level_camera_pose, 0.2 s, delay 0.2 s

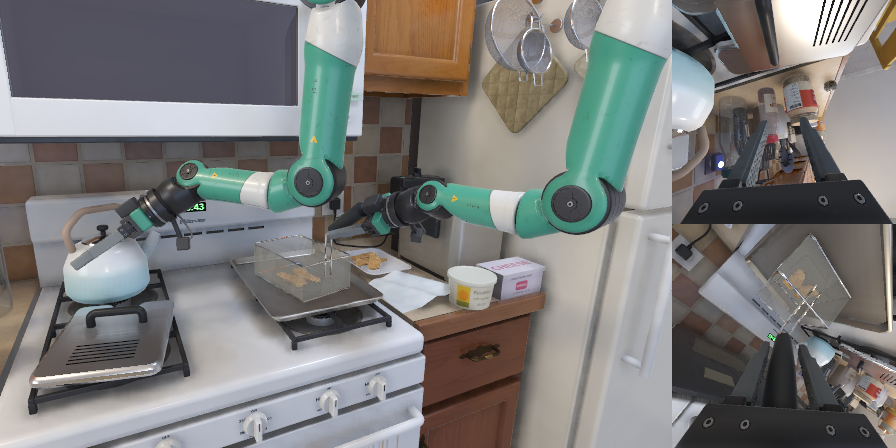R 10 236 888, -73 37 58, -34 54 -77, 42. L -447 263 721, -79 56 -26, 26 -8 -96, 46. Base. Camera 446, 1 25 97, 100 -2 0
R503559472427537558466554423042 L388566430421556474526492404046 B500500500

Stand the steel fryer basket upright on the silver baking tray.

R507555467427538557467554422067
